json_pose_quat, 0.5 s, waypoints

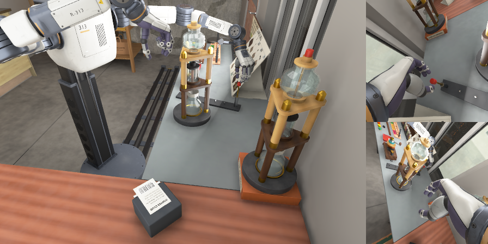R 547 -75 434, 1 1 -100, 33 94 1, 44, tips 15 17 124, 24 76 125, 7 77 125, -10 41 65, -21 39 59. L 690 396 186, 0 0 -100, -82 57 0, 33, tips 15 -23 125, 23 -71 126, 6 -71 125, -10 -40 66, -21 -39 60. Base. Camera 1019 -638 710, -43 66 -61, 84 55 0
{"right": {"position": [0.547, -0.075, 0.434], "rotation": [0.002, 0.169, 0.986, 0.003], "gripper": 0.044, "thumb": [0.015, 0.017, 0.124], "index": [0.024, 0.076, 0.125], "middle": [0.007, 0.077, 0.125], "ring": [-0.010, 0.041, 0.065], "little": [-0.021, 0.039, 0.059]}, "left": {"position": [0.690, 0.396, 0.186], "rotation": [0.002, 0.464, -0.886, -0.002], "gripper": 0.033, "thumb": [0.015, -0.023, 0.125], "index": [0.023, -0.071, 0.126], "middle": [0.006, -0.071, 0.125], "ring": [-0.010, -0.040, 0.066], "little": [-0.021, -0.039, 0.060]}, "base": [0.000, 0.000, 0.000]}

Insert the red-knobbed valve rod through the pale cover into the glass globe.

{"right": {"position": [0.550, -0.110, 0.423], "rotation": [0.001, 0.168, 0.986, 0.001], "gripper": 0.045, "middle": [0.006, 0.077, 0.125], "ring": [-0.010, 0.041, 0.066], "little": [-0.021, 0.040, 0.059]}, "left": {"middle": [0.006, -0.070, 0.126]}}
